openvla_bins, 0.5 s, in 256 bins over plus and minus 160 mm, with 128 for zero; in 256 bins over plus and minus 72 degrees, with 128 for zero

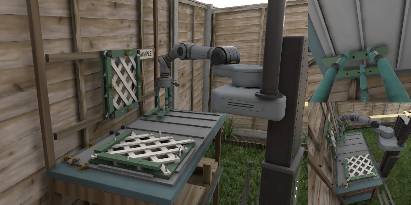R 71 32 1710, 2 97 22, 19 22 -96, 65. Base. Camera 476, -1 -97 -22

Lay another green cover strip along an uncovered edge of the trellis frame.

128 147 133 128 128 128 130 128 128 128
